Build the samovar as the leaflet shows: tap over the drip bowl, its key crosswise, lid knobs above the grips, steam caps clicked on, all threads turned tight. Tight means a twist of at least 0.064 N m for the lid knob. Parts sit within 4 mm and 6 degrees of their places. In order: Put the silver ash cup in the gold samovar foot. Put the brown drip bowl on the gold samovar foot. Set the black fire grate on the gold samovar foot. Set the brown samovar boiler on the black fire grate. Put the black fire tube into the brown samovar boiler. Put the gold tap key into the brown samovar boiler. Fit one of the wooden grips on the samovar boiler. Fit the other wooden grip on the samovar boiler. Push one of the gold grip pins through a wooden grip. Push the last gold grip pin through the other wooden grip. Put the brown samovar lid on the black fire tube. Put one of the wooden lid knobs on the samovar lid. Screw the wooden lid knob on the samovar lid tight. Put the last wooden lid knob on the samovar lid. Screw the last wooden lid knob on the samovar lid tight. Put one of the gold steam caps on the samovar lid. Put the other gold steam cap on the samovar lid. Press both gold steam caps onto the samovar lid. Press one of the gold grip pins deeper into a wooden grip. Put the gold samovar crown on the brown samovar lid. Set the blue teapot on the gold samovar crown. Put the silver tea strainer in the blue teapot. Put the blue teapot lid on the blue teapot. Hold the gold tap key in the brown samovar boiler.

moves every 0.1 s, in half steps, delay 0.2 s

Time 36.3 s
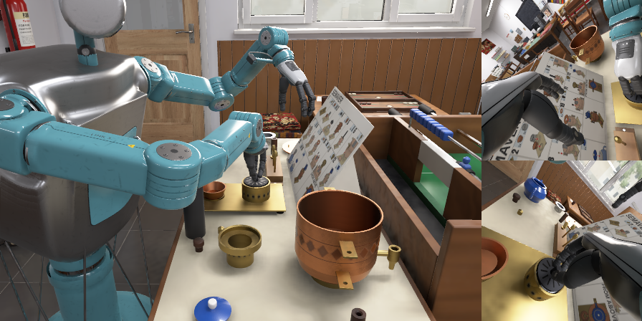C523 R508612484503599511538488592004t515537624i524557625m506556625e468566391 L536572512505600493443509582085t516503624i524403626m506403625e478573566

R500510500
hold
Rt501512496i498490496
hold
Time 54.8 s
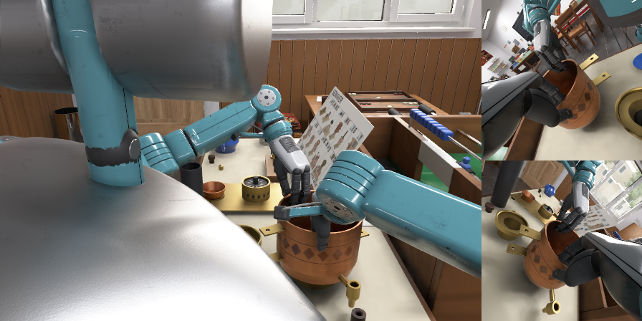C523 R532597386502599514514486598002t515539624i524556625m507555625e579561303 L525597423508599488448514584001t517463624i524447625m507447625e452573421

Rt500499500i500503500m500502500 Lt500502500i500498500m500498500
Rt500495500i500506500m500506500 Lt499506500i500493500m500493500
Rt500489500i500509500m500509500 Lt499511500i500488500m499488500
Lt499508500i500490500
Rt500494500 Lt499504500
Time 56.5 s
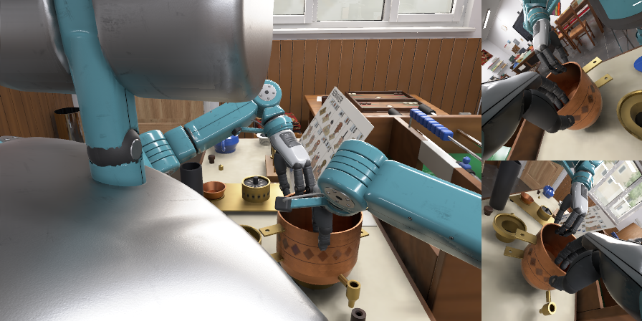C523 R532591386501599514512486598024t515527624i524566625m507566625e580557303 L525591423507599488447514584024t515473624i524434625m507434625e452569422

R515468506500466500500 L475458475500470500500
R525484509500464500500 L475474475500468500500
R530494511500464500500 L481490481498468499500
R535500514500464500500 L490516490498476499500
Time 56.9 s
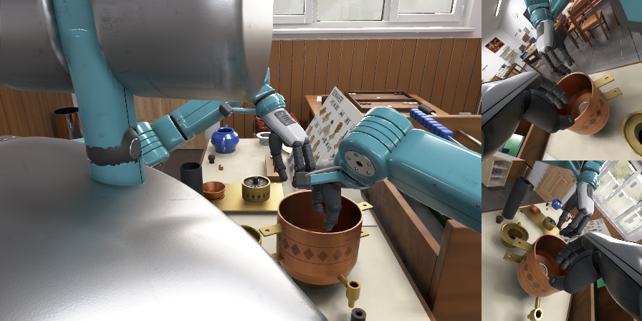C523 R535583387499599514491486599024t515527624i524566625m507566625e582554300 L521581419509599491432513572024t515473624i524434625m507434625e442569424

R535496516500464500500 L495534497498486499500
R533490515500466500500 L498528499
R532484512500466500500 L499510502500498500500
R530478511502464501500
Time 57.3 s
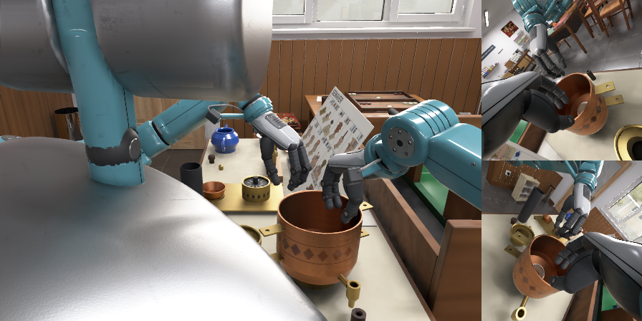C523 R542582390494599512463487592024t515527624i524566625m507566625e582555299 L519585417511599491421514560024t515473624i524434625m507434625e436573424

R528478511500464500500 L500500500
R527480512501464498500
R526488511501464498500
R517508507500464500500
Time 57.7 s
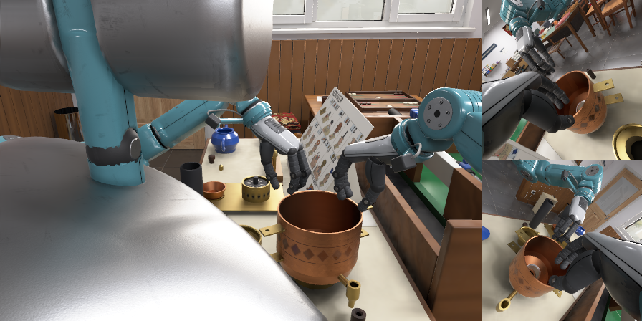C523 R548577393491599511441486579024t515527624i524566625m507566625e580554303 L519585418511599492421514560024t515473624i524434625m507434625e436573424

R507528504500466500500e484508526
R501538503501474498500e489512517
R502538501501484498500e493516510
R500526500500492500500e495512504
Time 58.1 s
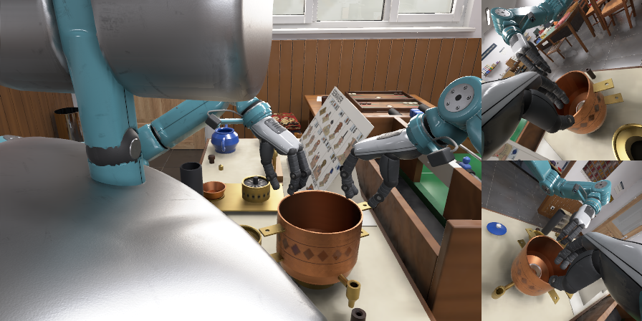C523 R550580394489599509425485564024t515527624i524566625m507566625e577556309 L519585418511599491421514560024t515473624i524434625m507434625e436573424

hold
hold
hold
R503524499t500497500i500503500m500503500 L502524501t500503500i500497500m500497500
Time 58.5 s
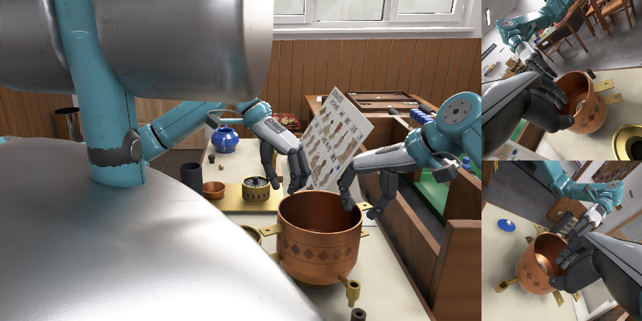C523 R550585394488599509421485560024t515527624i524566625m507566625e576557309 L519585418511599491421514560024t515473624i524434625m507434625e436573424

R503546499499500497500 L501546503
R502552501 L501552503
R502542501 L500544500
R500534500 L500534500
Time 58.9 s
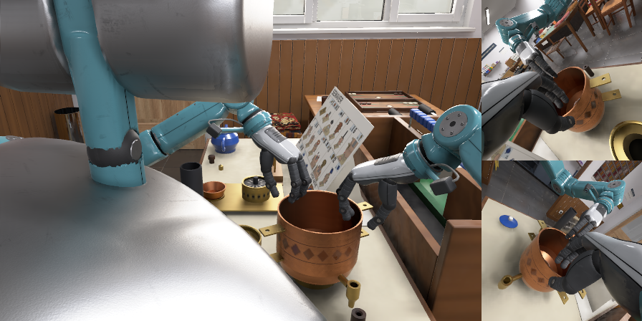C523 R551593394489599508421487560029t515525624i524569625m507569625e576561309 L520593418511599491421514560029t515475624i524431625m507431626e435577423

R500524500 L500524500
R500514500 L500514500
R500508500 L500508500
hold
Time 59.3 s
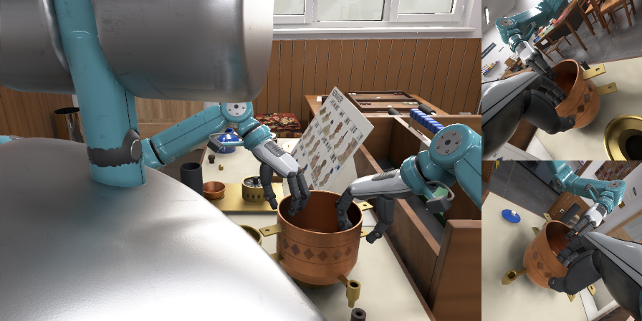C523 R551598394489599508421487560030t515524624i524569625m507569625e575564308 L520598418511599491421514560030t515475624i524431625m507431626e433579422

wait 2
Rt500504500i500496500m500496500 Lt500496500i500505500m500506500
hold
Rt500504500i500496500m500495500 Lt500496500i500505500m500506500
Rt500504500i500496500m500495500 Lt500496501i500505500m500506500
